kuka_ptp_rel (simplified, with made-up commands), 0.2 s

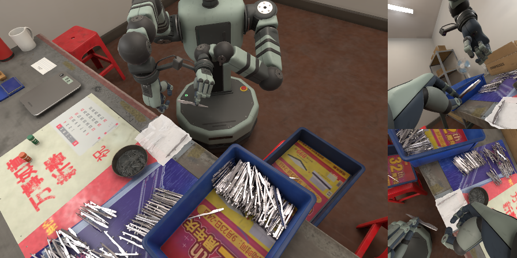R joints 140 -1 5 47 10 -97 27, 543 -162 859, -57 37 -74, 63 -39 -68, 4, tips 14 27 90, 15 52 91, 5 37 62, -9 34 55. L joints 69 0 127 113 54 104 -50, 519 -87 801, 74 -32 -60, -67 -30 -67, 0, tips 12 -32 104, 14 -44 105, 6 -38 53, -9 -36 47. Torso joints 371. Camera 1034 -54 1348, -60 -7 -80, 4 99 -12

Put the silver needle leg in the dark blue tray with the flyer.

R: PTP_REL {A1 0.99, A2 1.99, A3 -2.95, A4 -1.15, A5 -1.74, A6 -2.30, A7 -1.75}
R: GRIP(3.9)
L: PTP_REL {A1 -2.36, A2 8.75, A3 -0.01, A4 5.93, A5 -2.65, A6 -4.10, A7 -1.09}
